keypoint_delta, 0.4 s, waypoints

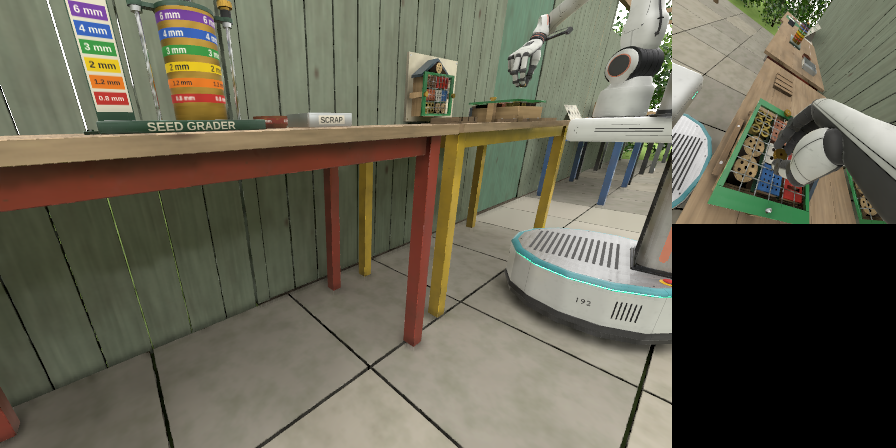R 904 -171 1496, -1 100 -1, -90 -2 -45, 16, tips 21 47 177, 33 84 178, 9 84 178, -15 61 79, -31 60 72. Base. Camera 807, -1 33 94, 100 2 0

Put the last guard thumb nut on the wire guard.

R542525565490500496518501508t502522493i498487495m500490495r500500500l501500500 B500500500
